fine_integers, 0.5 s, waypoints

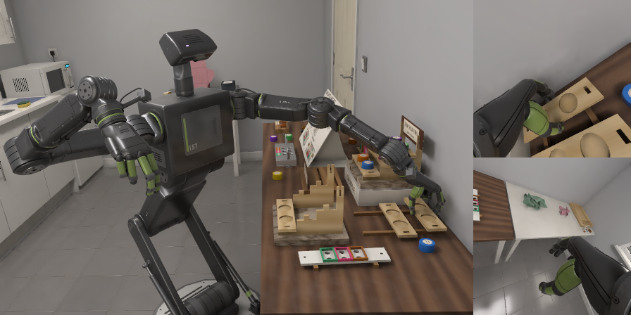R 402 -399 334, 0 0 -100, 100 0 0, 67, tips 15 6 124, 24 88 126, 6 88 126, -10 40 66, -21 39 59. L 700 382 42, 1 0 -100, -72 -70 -1, 49, tips 15 -11 125, 23 -75 125, 6 -75 125, -10 -40 60, -21 -39 54. Base. Camera 1131 -757 671, -71 62 -35, 68 73 -7
40190,-39895,33439,-22223,-22169,-46,6656,1500,618,12442,2384,8763,12573,625,8782,12564,-1000,4044,6601,-2118,3950,5920,70008,38189,4233,-28920,12173,-74,4860,1521,-1122,12454,2337,-7486,12534,627,-7478,12510,-953,-4010,6009,-2107,-3932,5414,0,0,0

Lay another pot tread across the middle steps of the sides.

40160,-39897,33450,-22225,-22169,-57,6641,1468,560,12445,2379,8759,12576,623,8785,12571,-1006,4037,6517,-2162,3951,5861,67812,36103,14554,-28638,12202,-196,3408,1620,-3261,12158,2243,-6270,12340,547,-6367,12228,-1049,-4187,5674,-2129,-4128,5140,0,3,1
